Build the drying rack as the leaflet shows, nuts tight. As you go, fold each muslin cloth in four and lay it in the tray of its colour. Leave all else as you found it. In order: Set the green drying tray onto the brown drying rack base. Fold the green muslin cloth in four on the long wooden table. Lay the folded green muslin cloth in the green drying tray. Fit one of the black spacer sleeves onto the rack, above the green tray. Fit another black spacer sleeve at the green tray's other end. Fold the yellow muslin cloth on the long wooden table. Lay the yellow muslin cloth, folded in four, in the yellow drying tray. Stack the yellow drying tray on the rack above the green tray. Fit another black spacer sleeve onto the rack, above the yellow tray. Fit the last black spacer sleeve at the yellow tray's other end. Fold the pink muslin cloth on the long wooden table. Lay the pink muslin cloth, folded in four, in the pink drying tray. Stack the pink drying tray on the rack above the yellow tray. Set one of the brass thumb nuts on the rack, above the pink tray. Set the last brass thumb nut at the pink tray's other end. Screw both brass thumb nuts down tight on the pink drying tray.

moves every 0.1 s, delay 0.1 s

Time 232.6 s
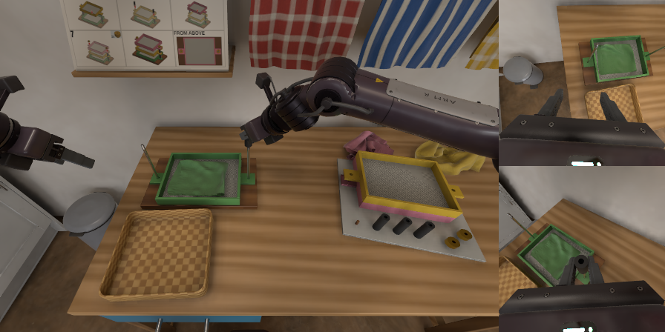C547 R498596368454571554576500565021e597546297 L405587333517589542597492478069e370548239 E500547

R501502499
R501502499
R501501499
hold
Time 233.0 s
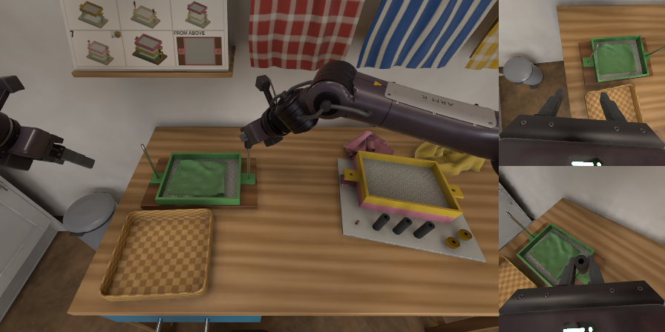C547 R498597368454571554576500565021e597547297 L405587333517589542597492478069e370548239 E500547

hold
R501500499
hold
R501501499
R501502499
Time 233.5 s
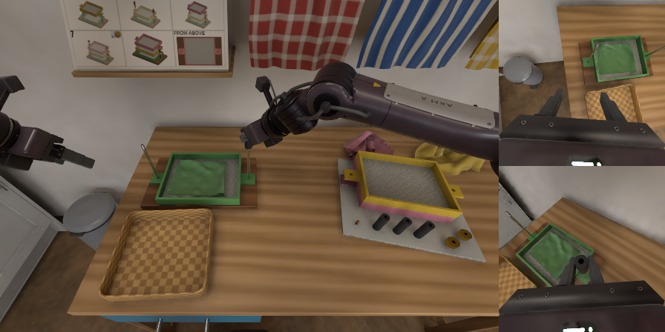C547 R498597368454571554576500565021e597547297 L405587333517589542597492478069e370548239 E500547

R501502499
R501502498
hold
R501501499
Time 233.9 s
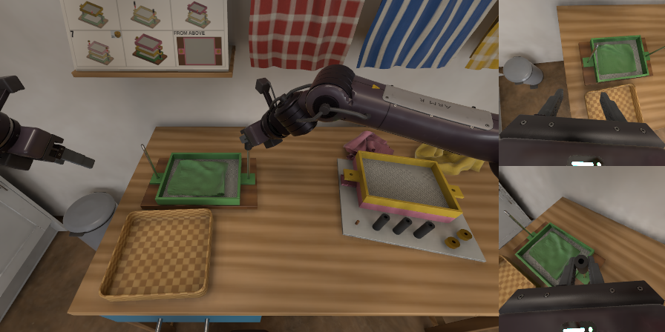C547 R498599368454571554576500565021e597548297 L405587333517589542597492478069e370548239 E500547

R501500499
hold
hold
R501500499
hold
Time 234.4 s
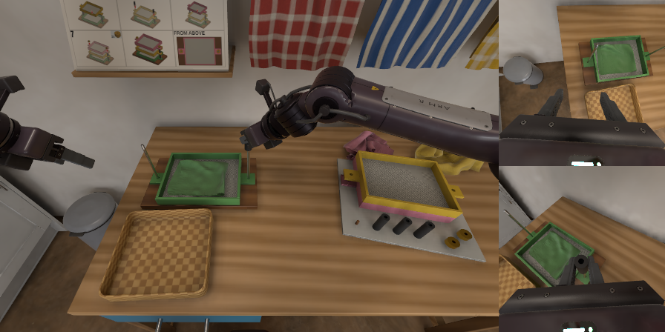C547 R498599368454571554576500565021e597548297 L405587333517589542597492478069e370548239 E500547

R501501499
R501502499
R501502499
R501503498
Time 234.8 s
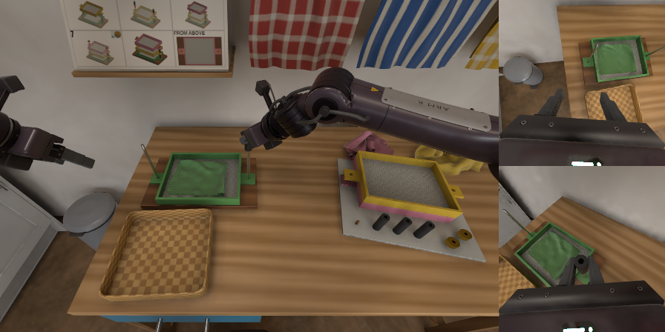C547 R498600368454571554576500565021e597548297 L405587333517589542597492478069e370548239 E500547

hold
R501504499
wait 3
R501503499
R501502499
R501501499
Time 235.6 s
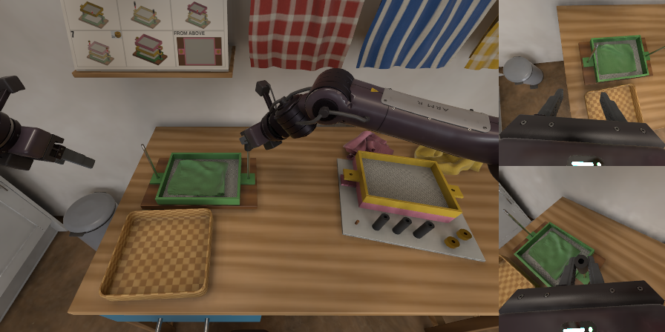C547 R498600369454571554576500565021e597548297 L405587333517589542597492478069e370548239 E500547

R501500498
R501499498
R502498498
hold
hold
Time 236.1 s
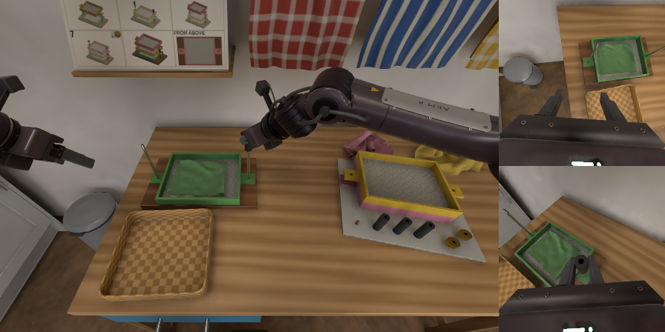C547 R498600368454571554576500565021e597548297 L405587333517589542597492478069e370548239 E500547

hold
hold
R501500499
R501501499
R501502499
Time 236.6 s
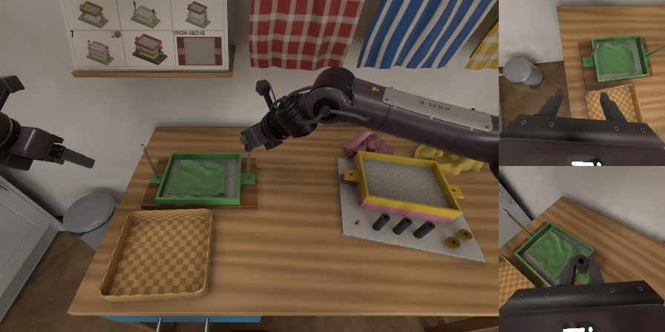C547 R498599368454571554576500565021e597548297 L405587333517589542597492478069e370548239 E500547

hold
hold
R501500499
hold
hold
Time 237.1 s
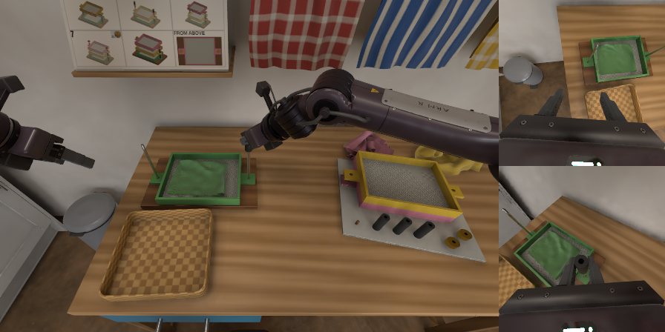C547 R498600368454571554576500565021e597548297 L405587333517589542597492478069e370548239 E500547

hold
R501500498
R501501498
R501502499
R501503499
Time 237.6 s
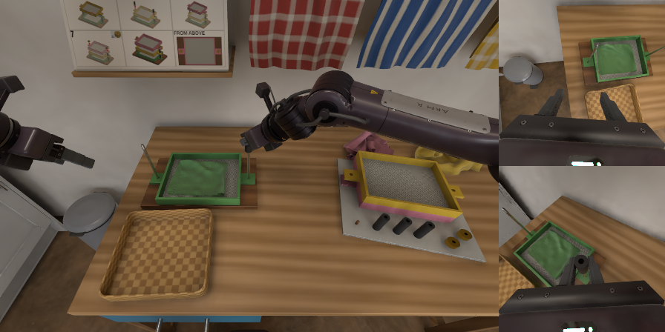C547 R498601368454571554576500565021e597549297 L405587333517589542597492478069e370548239 E500547

R501504499
R501504499
R501503499
hold
